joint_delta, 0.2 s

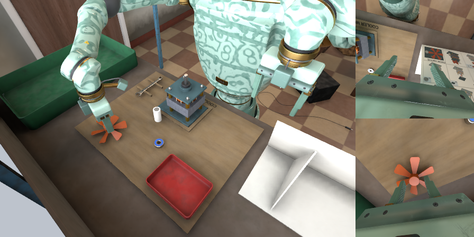R joints 109 20 -105 67 -109 96 -148, 625 -138 870, 0 0 -100, 25 97 0, 48. L joints 148 64 -113 136 150 -108 103, 357 253 1009, 0 0 -100, 0 100 0, 89. Torso joints 225. Base. Camera 777 320 1375, -47 -44 -76, -66 75 -3

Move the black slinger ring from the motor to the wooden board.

R514529525548476538568500 L475408523482484564527475 B500500500
